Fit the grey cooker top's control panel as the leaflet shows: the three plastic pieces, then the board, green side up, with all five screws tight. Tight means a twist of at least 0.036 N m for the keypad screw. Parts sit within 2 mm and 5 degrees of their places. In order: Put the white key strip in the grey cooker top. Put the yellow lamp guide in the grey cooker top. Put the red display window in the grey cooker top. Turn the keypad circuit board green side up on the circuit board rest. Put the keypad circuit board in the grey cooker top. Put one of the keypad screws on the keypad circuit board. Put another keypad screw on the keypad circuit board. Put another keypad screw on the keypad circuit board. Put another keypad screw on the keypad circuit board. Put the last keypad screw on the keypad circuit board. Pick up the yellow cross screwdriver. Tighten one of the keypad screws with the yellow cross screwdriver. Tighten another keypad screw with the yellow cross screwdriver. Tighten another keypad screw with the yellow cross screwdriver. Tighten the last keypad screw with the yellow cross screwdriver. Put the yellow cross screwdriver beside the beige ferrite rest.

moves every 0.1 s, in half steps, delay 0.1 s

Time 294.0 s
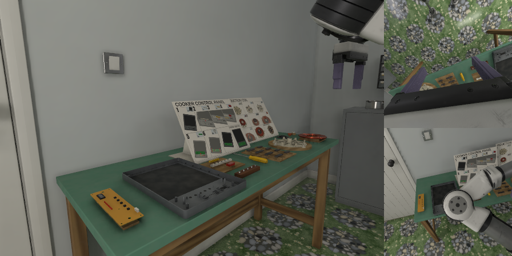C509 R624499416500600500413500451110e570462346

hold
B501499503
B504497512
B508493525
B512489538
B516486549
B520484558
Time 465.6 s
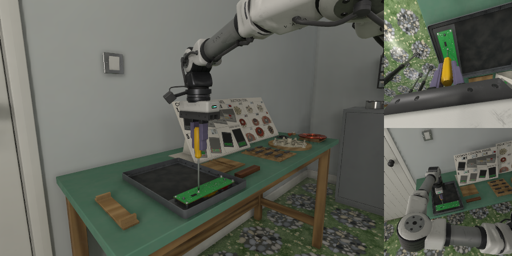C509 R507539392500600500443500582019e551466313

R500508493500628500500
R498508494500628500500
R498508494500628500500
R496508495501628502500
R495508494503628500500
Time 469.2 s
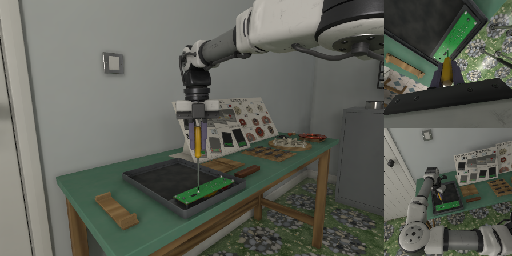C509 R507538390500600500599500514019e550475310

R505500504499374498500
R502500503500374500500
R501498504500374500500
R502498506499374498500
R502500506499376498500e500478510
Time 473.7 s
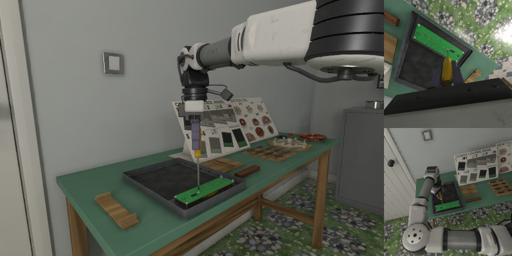C509 R505538391500600500504500400019e548483311

R501500494499374498500
R504500495500374500500
R503500498500376500500
R506500498500376500500
R506500498499374498500
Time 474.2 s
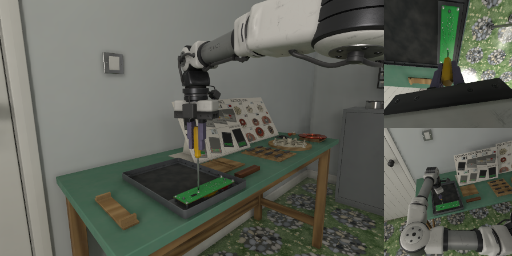C509 R506538390500600500591499459019e549478310

R504500499499374498500e503486500
R504500502500374500500
R505500504500374500500
R504498502500374500500
R504500502500374500500
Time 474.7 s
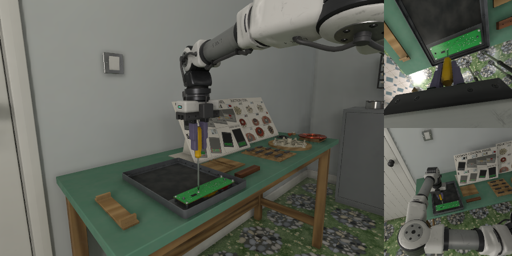C509 R507538390501600500576500565019e550473310

R504500505499374498500e502480506
R502500506499374498500
R499500506497376500500
R499500506498376501500
R499500506500374500500
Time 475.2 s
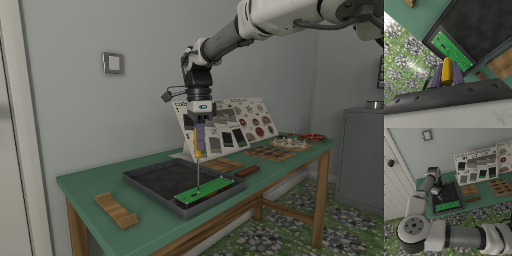C509 R508539391500600500475501597019e551467312

R496498505500374500500e498498504
R495500504500382500500e494512502
R497506502500424500500
R500510500500478500500
R502508499500544500500
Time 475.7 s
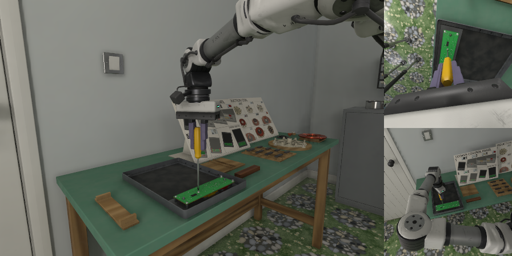C509 R507539392500600500409500541019e551465314

R503506498500596500500
R504506495500622500500
R504506495500626500500
R502506493500628500500
R500506493500628500500
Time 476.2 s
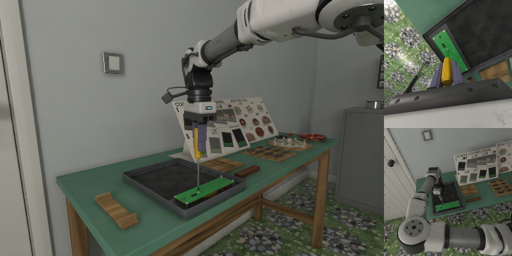C509 R508539392500600500473500596019e551470312

R500506493500628500500
R498506494500628500500
R496506495500628500500e499512498
R495506494500628500500
R495506496500628500500
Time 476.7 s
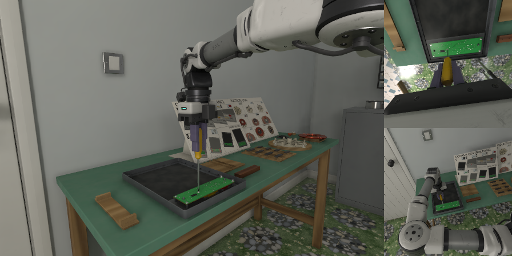C509 R507539390500600500575500566019e550475310

R495506496500628500500
R494506499500628500500
R494506499501628502500
R494506502501626502500
R494506502500626500500
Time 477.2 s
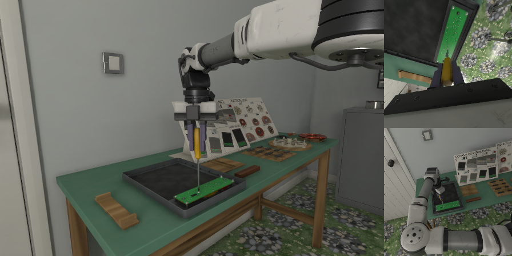C509 R506539390500600500592500461019e549479310

R495506504500628500500
R496506505501628502500
R499506506501628502500
R499506506501628502500
R501506504500628500500
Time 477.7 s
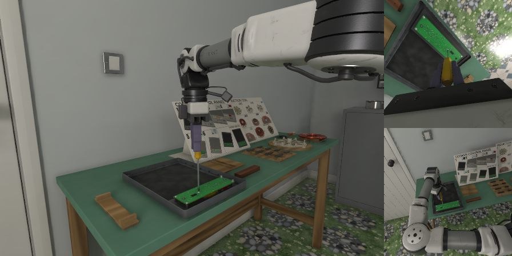C509 R505539391500600499505499400019e548483311

R501506504500620500500
R501506502500578500500
R501506502500532500500
R500506500500508500500
hold
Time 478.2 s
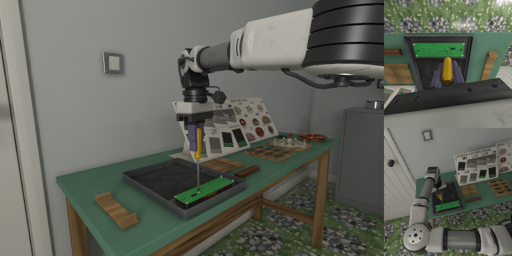C509 R505539392500600499441499419019e548485312

hold
R500500500
R500494500500492500500
R500492497500450500500
R498494494500406500500
R498498494500382500500
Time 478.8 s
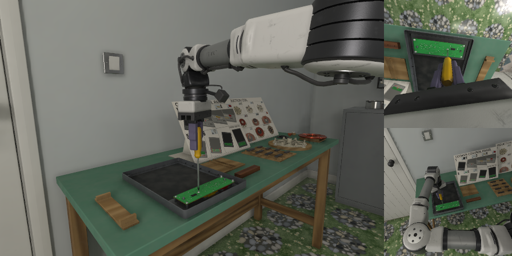C509 R505538392500600499461499408019e548484312

R498500494500376500500
R501500494500374500500
R504500495500374500500
R505500496500374500500
R503500498500374500500
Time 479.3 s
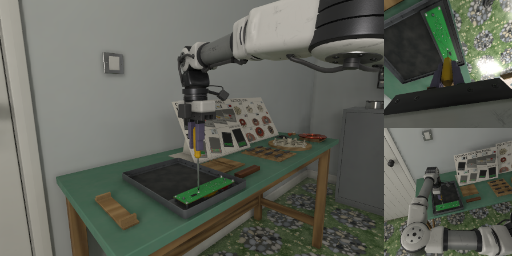C509 R505538390500600499565500424019e549480311

R503500498502374499500
R506500498502374499500e505488496
R506500498499376498500
R506500501499376498500
R505500504500374500500
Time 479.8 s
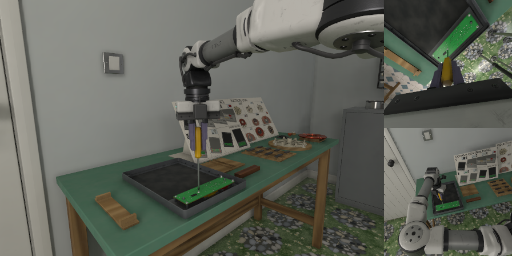C509 R507539390501600500597499525019e550475310

R505500504500374500500
R502498503500374500500e502480506
R504498505499374498500
R502500506499374498500
R499500506500374500500
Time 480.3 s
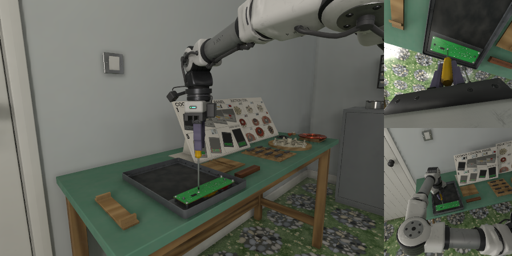C509 R508539391501600500519500598019e551470311

R499500506500374500500
R499500506499376498500e501478512
R496500505499376498500e495504506
R495500504497382500500e494510502
R498506501498424501500
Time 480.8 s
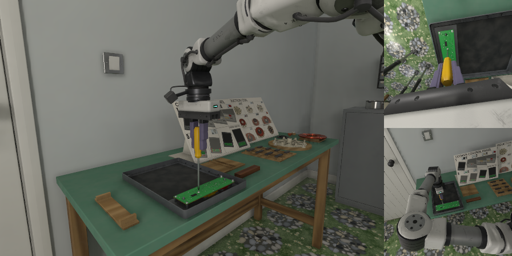C509 R507539392500600500420500561019e551464314

R500510500500478500500
R502510499500544500500
R502506496500594500500
R502506496500622500500
R501506494502628499500
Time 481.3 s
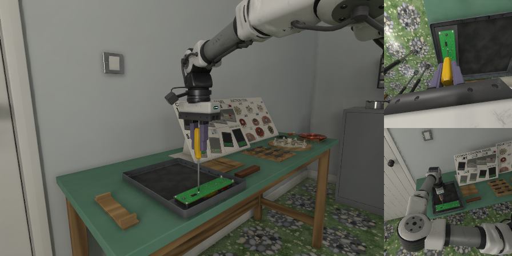C509 R507539392500600499434500575019e550467313

R501506494503628500500
R501506494503628500500
R499506496501628502500
R498506494500628500500
R496506495502628499500e501512494
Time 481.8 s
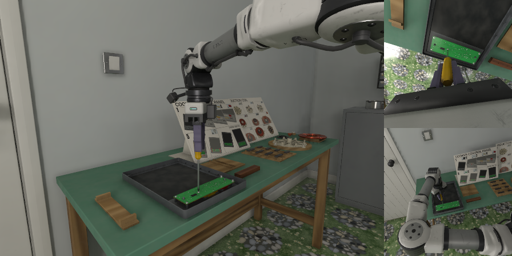C509 R508539391500600499540500592019e550473311

R496506495502628499500
R496506498500628500500
R496506498500628500500
R494506499502628499500
R494506499502626499500
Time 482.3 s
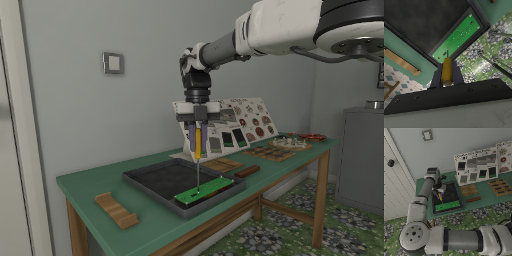C509 R506540390500600499600500504019e550477310

R496506501500628500500
R497506502500628500500
R495506504500628500500
R498506504500628500500
R499506506500628500500
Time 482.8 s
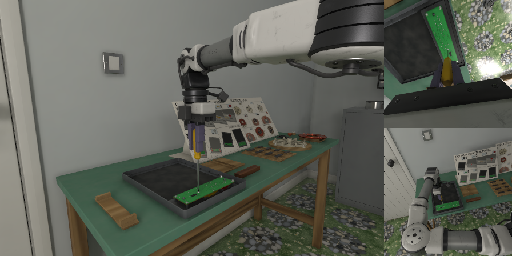C509 R505540391500600500548500412019e549481311

R501506504500628500500
R501506504500628500500
R502506503500620500500
R501506502500578500500
R500506500500532500500
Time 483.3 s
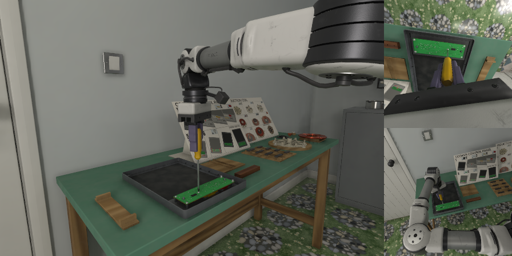C509 R505540392500600500446500416019e548484311

hold
R500506500
R500504500498502501500
R500498500498510501500
R500492500500508500500
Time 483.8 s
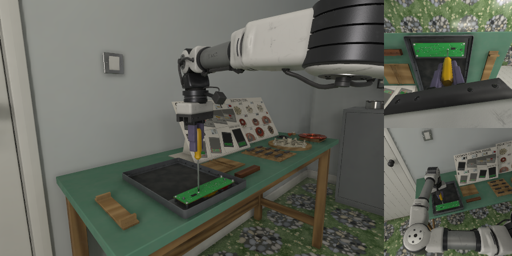C509 R505540392500600500441500420019e548485312

R499492498500466500500
R498496497499416498500
R498500497499390498500
R498500497500386500500
R499500496500386500500
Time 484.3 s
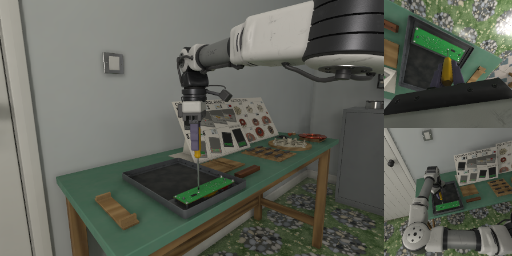C509 R505539392500600499492499400019e548482312

R501500494500384500500
R504500495500384500500
R505500496499384498500
R505500496499384498500
R503500498500384500500e505488496
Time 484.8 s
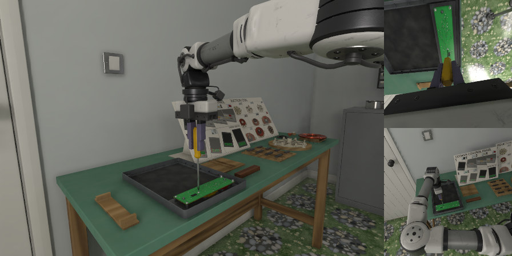C509 R506539390501600499581499442019e549478311

R504500499500386500500
R504500499500392500500
R503502500500430500500
R500504500500472500500
R500506500
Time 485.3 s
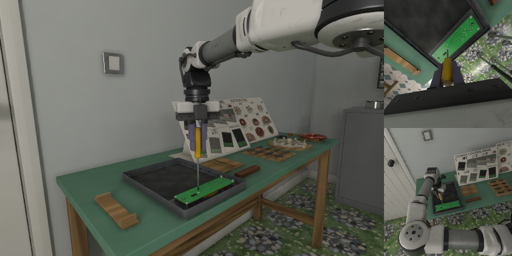C509 R506539390500600500598500520019e550475310

R500508500500506500500
R499506498500542500500
R497506500500582500500
R496506498500604500500
R496506501500608500500
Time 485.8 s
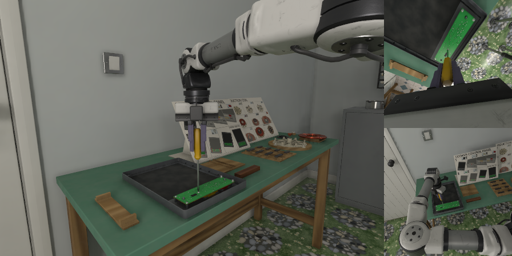C509 R506540390500600500599500483019e550476310

R496508501500606500500
R497510502500602500500
R497514502500592500500
R500516503500582500500
R500516503500570500500
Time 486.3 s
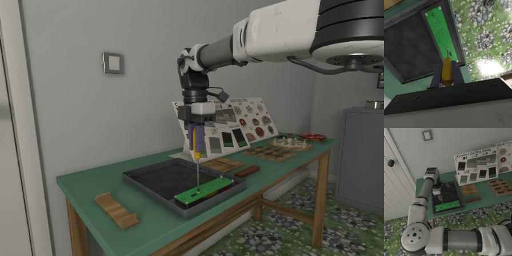C509 R505540391500600500550500414019e549480311

R500516503500560500500
R500516503499550498500
R500516503497540500500
R500516500500530500500
R500516500500526500500
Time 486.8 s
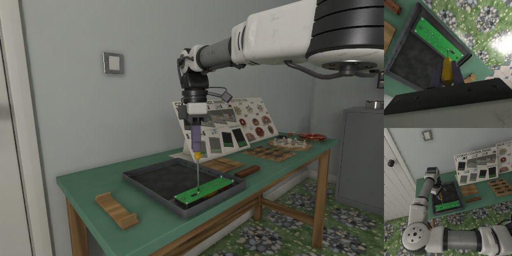C509 R505540391500600499507499400019e548482311

R500516500500522500500
R501516502497518500500
R500516500499512498500
hold
hold
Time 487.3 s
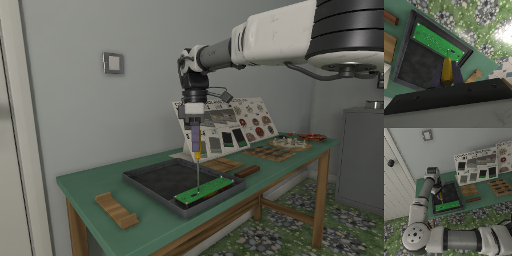C509 R505540391500600500493500400019e548482311

hold
R500516500500516500500
R500516500500528500500
R500516500500524500500
hold
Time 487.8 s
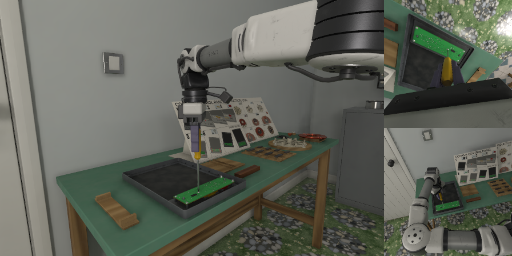C509 R505540391500600500481500402019e548483311

hold
R501516502497524500500
R501516502497548500500
R501516502500560500500
R501512502500554500500
